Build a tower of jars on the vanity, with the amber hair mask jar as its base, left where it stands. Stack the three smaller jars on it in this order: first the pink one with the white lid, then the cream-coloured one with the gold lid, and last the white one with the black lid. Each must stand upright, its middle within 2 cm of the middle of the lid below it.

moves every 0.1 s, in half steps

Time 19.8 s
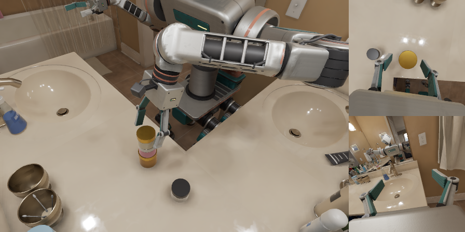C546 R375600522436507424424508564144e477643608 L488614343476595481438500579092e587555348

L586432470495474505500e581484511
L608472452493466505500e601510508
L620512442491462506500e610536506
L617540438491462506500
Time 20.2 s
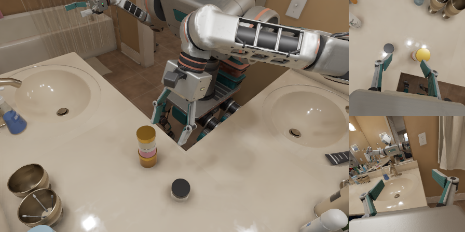C546 R375600522436507424424508564144e477643608 L504606336477594474425500567092e603555350

L602556441493466505500
L583560448495472505500
L551544465496482503500
L525526482498490500500
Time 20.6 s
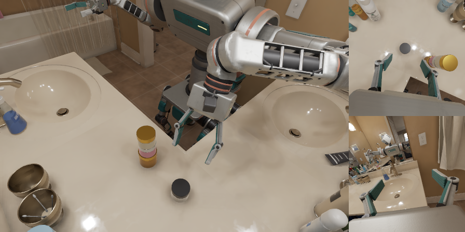C546 R375600522436507423424508564144e477643608 L520615327479592466415499552092e617563352

hold
hold
hold
L492532489
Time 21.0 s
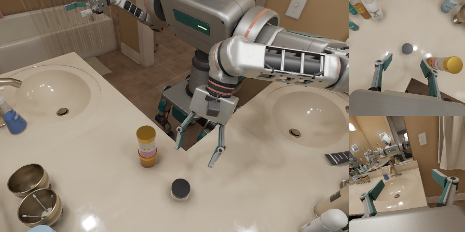C546 R375600522436507424424508564144e477643608 L521616327479592466414500551092e618564352

L484562478
L478594467
L476602463e477534486
L476604465
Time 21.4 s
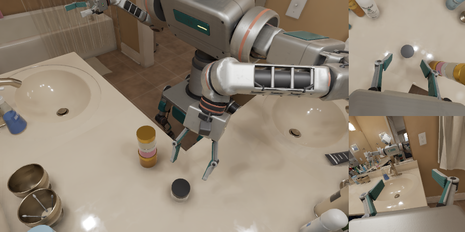C546 R375600522436507424424508564144e477643608 L517629322480592466414500551092e615567350

L478600465
L480590467
L483576472498500502476
L487556480
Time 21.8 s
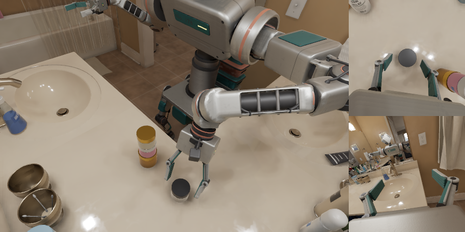C546 R375600522436507424424508564144e477643608 L514645316480592466414500551092e610572348

L491540485e485502496
L495522493
L497510496
hold
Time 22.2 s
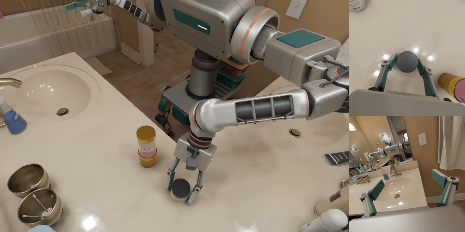C546 R375600522436507424424508564144e477643608 L513650314479591465414500551068e608572347

L500502500500500500460
L500500500500500500460
L500498500500500500460
L500498500500500500490
L500494500500500500490
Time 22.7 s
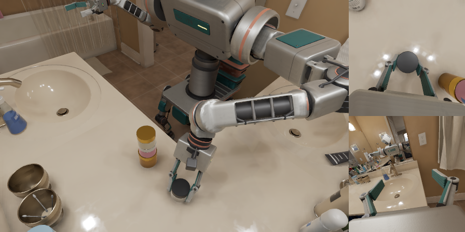C546 R375600522436507424424508564144e477643608 L513651314479591465414500551053e608572347

L500468500500500500490
L498438500
L496406503
L495398505
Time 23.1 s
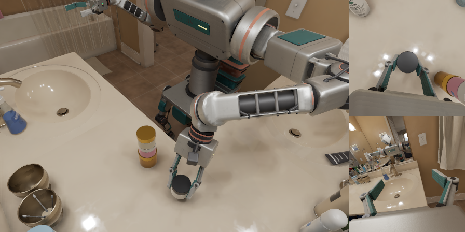C546 R375600522436507424424508564144e477643608 L513642314479591465414500551053e609569348

L497424505
L498460502
hold
hold
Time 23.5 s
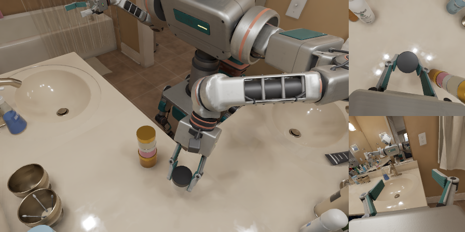C546 R375600522436507424424508564144e477643608 L512633315479592465414500551053e609565349

hold
L493464507500506500500e502494502
L486430514500512500500e501482504
L476400524500518500500e491466506
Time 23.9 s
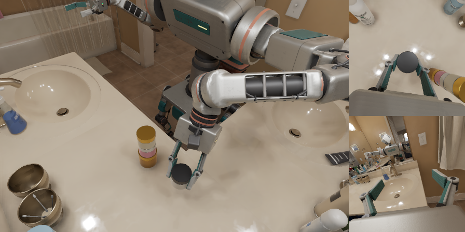C546 R375600522436507424424508564144e477643608 L511628316478591466415500553053e609564349

L467394536500522500500e483456507
L455400548500524500500e468454505
L443410560500524500500e460454505
L433430572500524500500e448458503
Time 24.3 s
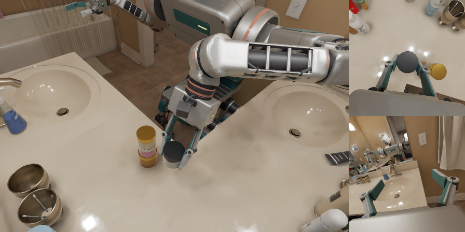C546 R375600522436507424424508564144e477643608 L504611323474591469423500564053e605556350

L426452579500522500500e439462502
L426476579500518500500e437470500
L431494574500512500500e439478502
L443514562502508500500e445490499
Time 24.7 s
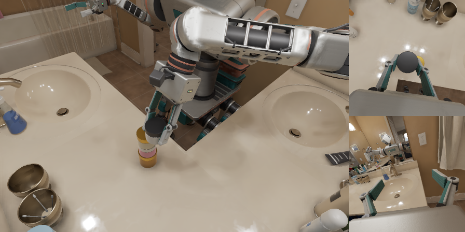C546 R375600522436507424424508565144e477643608 L492605336471592472431501572053e594550350

L457526548
L474532529
L486528514500500502500
L495518505
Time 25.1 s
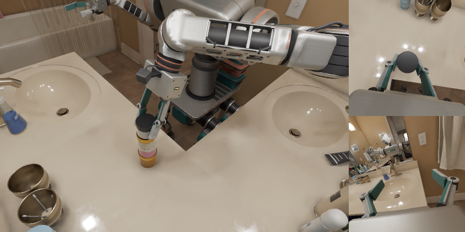C546 R375600522436507424424508564144e477643608 L486609342471592473432500573053e588550349

hold
hold
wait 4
L502502498
hold
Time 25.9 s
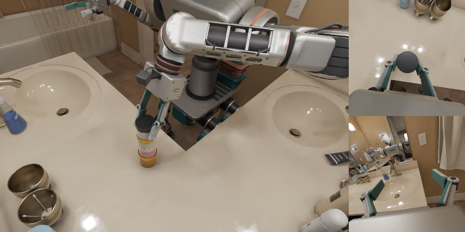C546 R375600522436507424424508564144e477643608 L485610342470591473432500573053e588551349

hold
hold
L500502500500500500539
hold
hold
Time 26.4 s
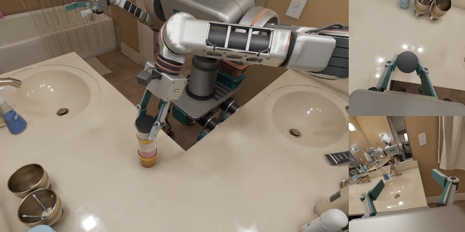C546 R375600522436507424424508564144e477643608 L485610342470591473432500573054e589551349

hold
hold
L500498500
L500494500500500500540
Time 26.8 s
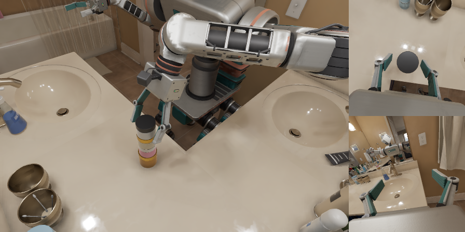C546 R375600522436507424424508564144e477643608 L486611342470591473432500573092e589551349

L505472505500500500540
L512442510500500500539
L519414517e517464515
L524400520e517462517
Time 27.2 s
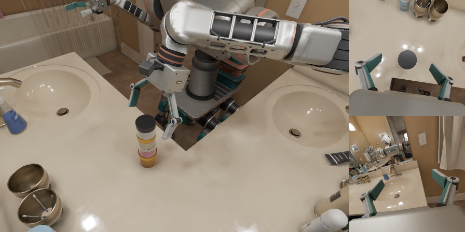C546 R375600522436507424424508564144e477643608 L487603344470591473432500573144e590547351

L529396526e515460520
L531398527
L531404527
L529416526
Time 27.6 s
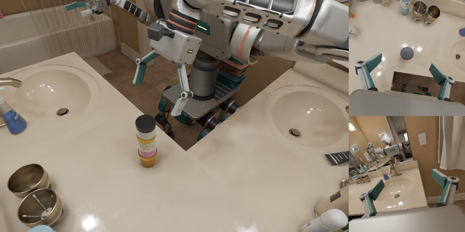C546 R375600522436507424424508564144e477643608 L492585348470591473432500573144e594541354

L519444517
hold
hold
hold
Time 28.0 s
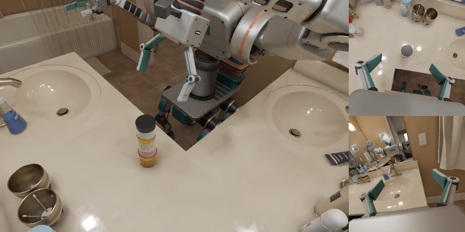C546 R375600522436507424424508564144e477643608 L494578350470591473432500573144e595537356

L500500502
hold
hold
hold
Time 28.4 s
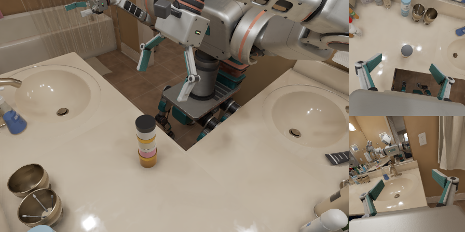C546 R375600522436507424424508564144e477643608 L494578350470591473432500573144e595537357

hold
hold
hold
hold
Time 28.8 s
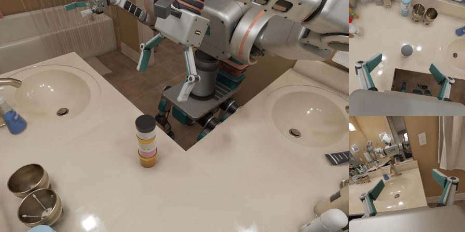C546 R375600522436507424424508564144e477643608 L494578350470591473432500573144e595537357

hold
hold
hold
hold
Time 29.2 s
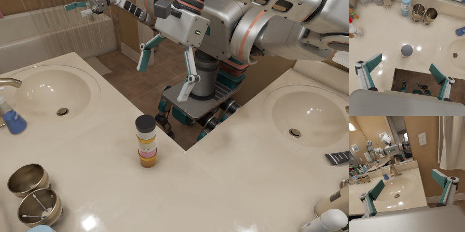C546 R375600522436507424424508564144e477643608 L494578350470591473432500573144e595537357

done
